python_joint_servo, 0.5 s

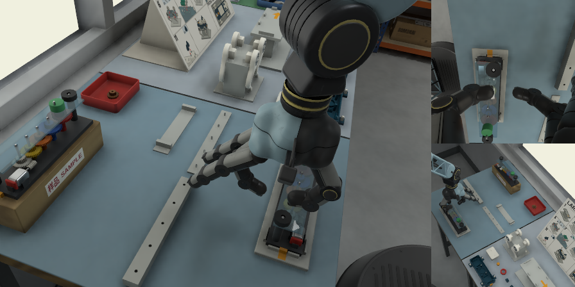R joints -9 24 13 121 -9 35 32, 569 190 64, 0 0 -100, 100 -6 0, 32, tips 0 -28 157, 30 124 157, 0 27 160, -30 123 159. Torso joints 393. Camera 595 589 502, 15 -74 -66, -96 -26 8
arm.servo_j([-0.165, 0.423, 0.225, 2.112, -0.156, 0.616, 0.562])
arm.gripper.move(0.032)
arm.move_thumb(0.000, -0.028, 0.157)
arm.move_index(0.030, 0.124, 0.157)
arm.move_middle(0.000, 0.027, 0.160)
arm.move_ring(-0.030, 0.123, 0.159)
torso.move(0.393)

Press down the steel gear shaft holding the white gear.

arm.servo_j([-0.136, 0.384, 0.230, 2.114, -0.139, 0.651, 0.525])
arm.gripper.move(0.033)
arm.move_thumb(0.000, -0.029, 0.158)
arm.move_ring(-0.030, 0.125, 0.157)
